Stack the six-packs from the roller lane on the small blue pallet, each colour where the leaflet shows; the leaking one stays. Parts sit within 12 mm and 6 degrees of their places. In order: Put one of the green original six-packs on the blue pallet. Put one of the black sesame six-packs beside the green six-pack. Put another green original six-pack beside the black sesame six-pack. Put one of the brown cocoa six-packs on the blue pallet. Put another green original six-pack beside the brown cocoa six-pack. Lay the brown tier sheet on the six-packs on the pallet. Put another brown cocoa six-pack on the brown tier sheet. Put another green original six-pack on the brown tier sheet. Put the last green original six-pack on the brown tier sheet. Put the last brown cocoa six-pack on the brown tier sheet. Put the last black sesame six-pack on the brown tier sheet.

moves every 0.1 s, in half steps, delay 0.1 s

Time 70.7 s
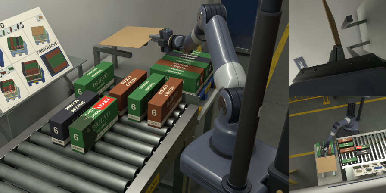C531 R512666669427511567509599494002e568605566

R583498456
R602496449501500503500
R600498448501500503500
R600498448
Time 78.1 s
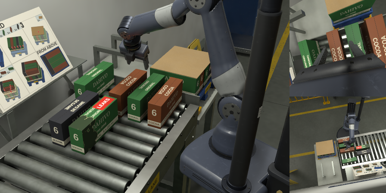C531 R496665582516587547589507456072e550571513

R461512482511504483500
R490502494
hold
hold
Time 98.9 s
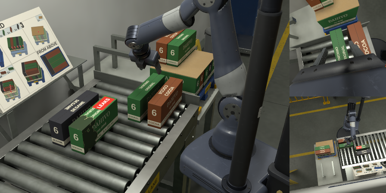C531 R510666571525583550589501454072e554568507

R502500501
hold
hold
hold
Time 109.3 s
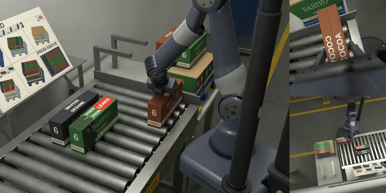C531 R528688559524584549590501456074e554568507

R502500501500500500460
R502500501500500500460
R502500501500500500490
R502500501500500500490
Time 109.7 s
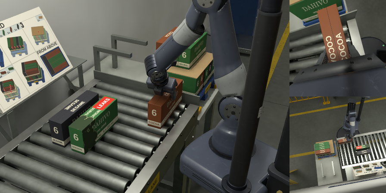C531 R528688559524584549590500456058e554568507

R502492501500500500490
R502458501
R502416501
R501392498
R501386498
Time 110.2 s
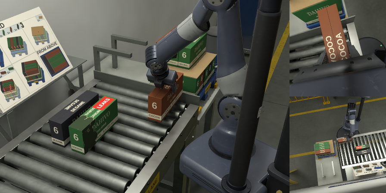C531 R528677559524585548590499456058e561565503

R498384499
R500396500
R499434502
R499472502
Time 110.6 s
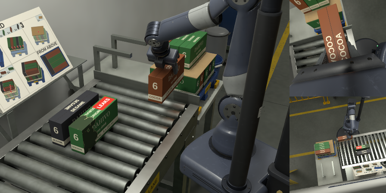C531 R528656559524584548590500456058e575562494

hold
hold
R534496529503500502500
R568500558504502505500
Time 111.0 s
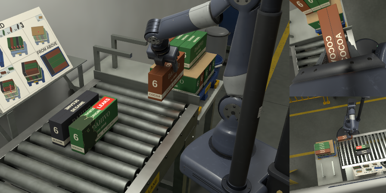C531 R528656560523584549590500457058e576562493

R583500567502502504500
R579498565502502504500
R577498566
R576498567505502503500
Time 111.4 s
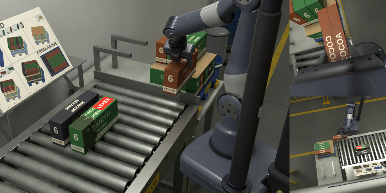C531 R545658575520584550589504456058e580562492

R575498569504500505500
R572498570502500504500
R567496574503502502500
R561496575505502503500
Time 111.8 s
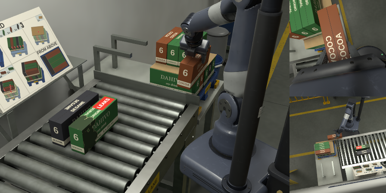C531 R561660590518584551589508456058e580562496

R557496577504502505500
R551494580504502505500
R544490583504500505500
R539490584505500503500
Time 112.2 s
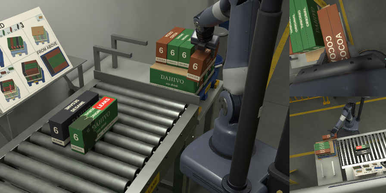C531 R573661608516584552588511455058e579563507

R534488588505502503500
R530488590504502505500
R528488589506500506500
R526490585507500504500
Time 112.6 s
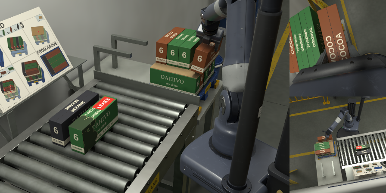C531 R580661627513584553588515454058e579568522

R515502574
R499516557503502502500
R491522532
R492518512
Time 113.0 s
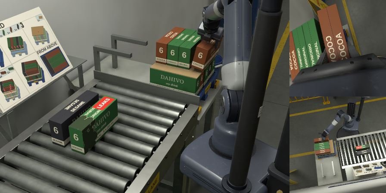C531 R583666642512583554587517454058e580574535

R497506498
hold
hold
R498504496502498501510
R498504496502498501505
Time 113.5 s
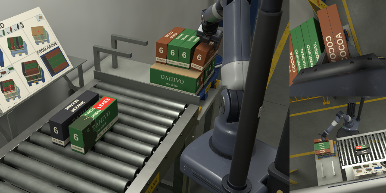C531 R582668643513583555587517454058e580575538

hold
hold
R499502497
hold
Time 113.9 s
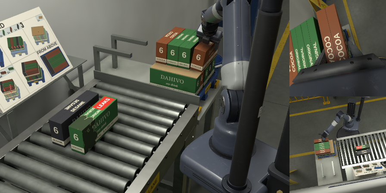C531 R582668643512582555587518454068e580575538

hold
hold
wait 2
R504476498
R504450498498500499500
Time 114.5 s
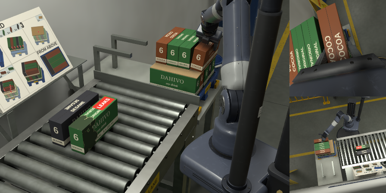C531 R582668643512582555587518455063e580576538

R504432498
R501428498
R489420491501494498500
R472424480499484497503
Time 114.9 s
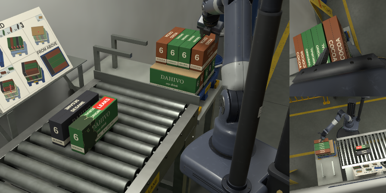C531 R582655643512583555587517454063e580573533

R454438468499472497500
R445458460500466496500
R440466457500464496500
R436470455500462496500
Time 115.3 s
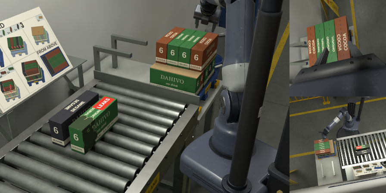C531 R575643638505583556594515468066e579568523

R438472456499462497500
R438472456498462496503
R438476456499462494500
R438482456499462497500
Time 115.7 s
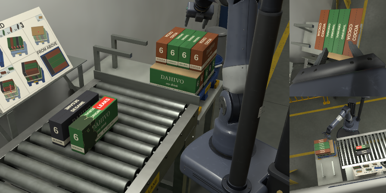C531 R559635627491583556599511500069e579565514

R438488456501462498500
R439492454501462498500
R438496453501462498500
R439498454501462498500
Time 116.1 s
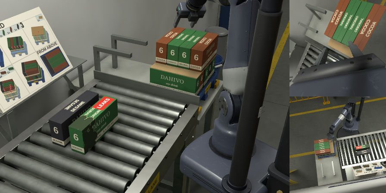C531 R545633617477583552595509528069e578563507

R439504454500460500500
R439506454500462500503
R439508454500462500500
R439510454500462500500
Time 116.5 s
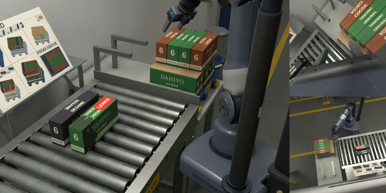C531 R533633608465582545585507552070e578563504

R440512452500462500500
R439512451501462498500
R440514452501462498500
R440516452502460501500
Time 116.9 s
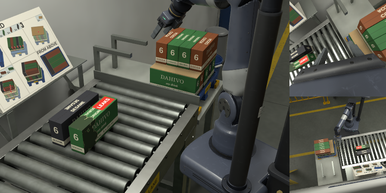C531 R518636597454583532564506577072e577563503

R441516451501460503500
R441518451500462500500
R441520451500464500500
R441520451502462501500
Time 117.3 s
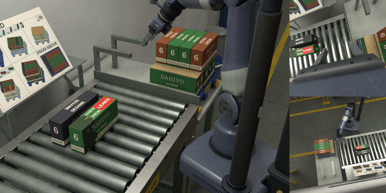C531 R504640586446582518539505592072e574563505

R443518452502462501500
R443520452500462500500
R443522452500462500500
R444522450499462502500
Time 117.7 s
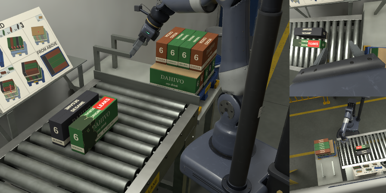C531 R491644575443582503511504599072e569565509

R444522450501462503500
R445522453502462501500
R446524451502462501500
R444524450499462502500
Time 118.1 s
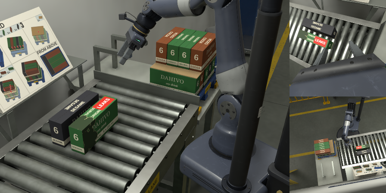C531 R478650565445582487482503598072e562567513

R446524451499462502500
R447524452502462501500
R446524451502462501500
R447524452502462501500
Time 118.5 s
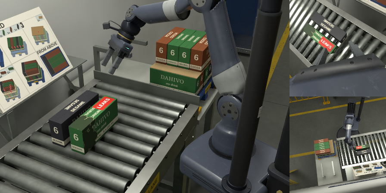C531 R466655554450582472454502589072e552572518

R447524452502462501500
R449522453500462500500
R447524452499462502500
R447524452501462503500
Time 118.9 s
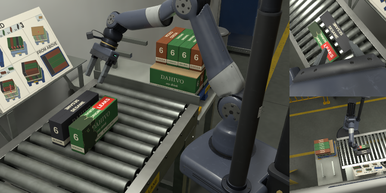C531 R455660544459582461433501574072e540579521

R449524453502462501500
R453522458500466500500
R471512474500480500500
R492502490
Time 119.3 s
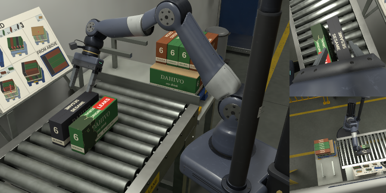C531 R442667533473583450413501549072e527589522

R503496499501500503500
hold
hold
hold
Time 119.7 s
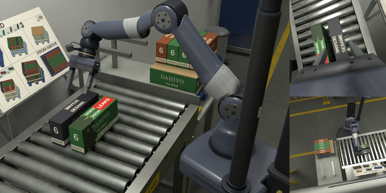C531 R440667532474583450411500546072e525590522

hold
hold
R504496500
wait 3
R498532489
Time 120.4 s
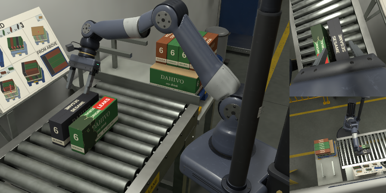C531 R441667532474583450412500547072e526589522

R491566480
R487582475
R489578476
R496560483
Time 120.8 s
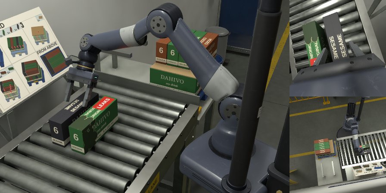C531 R438681528474583450411500546072e522593522

R502536494500500500500
R503512499
hold
hold
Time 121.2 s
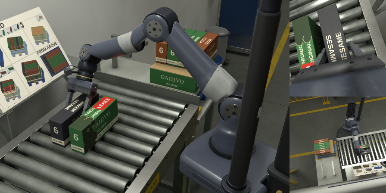C531 R438688527474583450411501546072e518597523

R503498499500500500460
R503498499500500500460
R503498499500500500460
R503498499500500500460
R503498499500500500490
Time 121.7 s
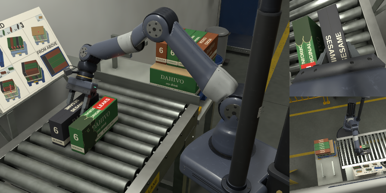C531 R437688527474583450411501546058e518597523

R503498499500500500490
R503476499500500500490
R503436499
R502396501
R502378504
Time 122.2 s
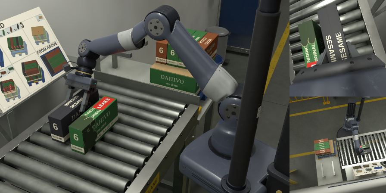C531 R438681526475583450411501546058e520595522

R502382504
R503390502
R502414501
R502454501
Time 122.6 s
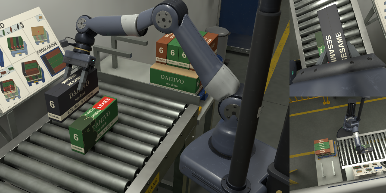C531 R438658527475583450411501546058e526588519

hold
hold
hold
R537490531501516503500
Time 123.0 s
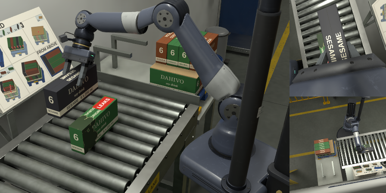C531 R437656527475583450411501546058e526587519

R570492561502530504500
R587490575503536502500
R582492572504536500500
R580492568504534500500
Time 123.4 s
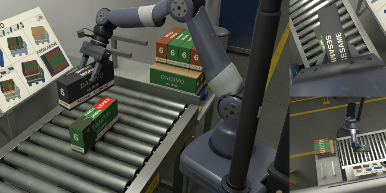C531 R451656539463583459424498565058e538579519

R583492570503536502500
R582490572503536502500
R581492571504534500500
R581492571504534500500
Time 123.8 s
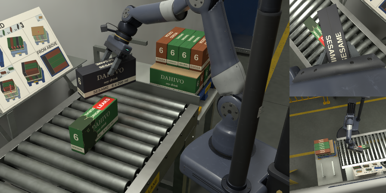C531 R468655555452584474445495583058e552572517

R583492570503536502500
R582492569503536502500
R581492571503536502500
R582492572505536503500
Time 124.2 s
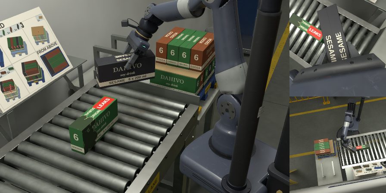C531 R486656570447584490470492595058e562568516

R583492570506534502500
R585492571504536500500
R583492570503536502500
R583492570505536503500
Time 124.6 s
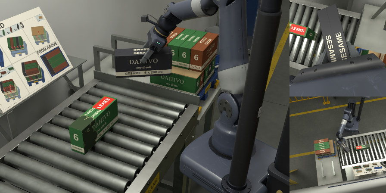C531 R501656584446584506494489599058e569566515

R583494570506536502500
R583496570504536500500
R580500568503534502500
R578506567505534503500
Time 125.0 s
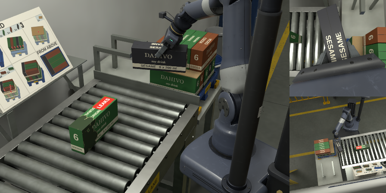C531 R521656601449583525525486596058e574566516

R573514561506532502500
R559526552504524500500
R541534543502514501500
R523534527502506501500
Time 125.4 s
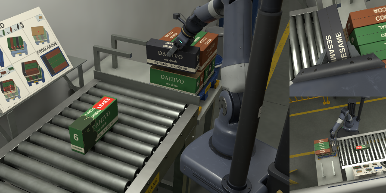C531 R536662614455581537544484588058e576568521

R510526511
R503510499
hold
hold
R499504497501500498510
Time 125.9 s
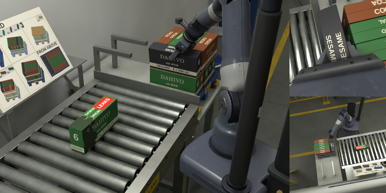C531 R538668617456581539546484587058e576570527

R499504497501500498505
hold
R500500496
R500488496
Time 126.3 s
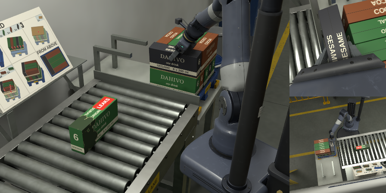C531 R538668618456581539546483587064e576570527

R502466497499500502500
R501446498
R501436498
R500430496500500500504
